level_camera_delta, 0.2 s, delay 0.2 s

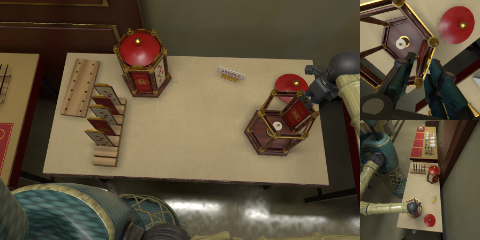R 461 949 424, 0 100 2, 88 0 48, 28. Base. Camera 1252, -1 94 34, 100 1 0

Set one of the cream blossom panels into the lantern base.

R399486480500486500500
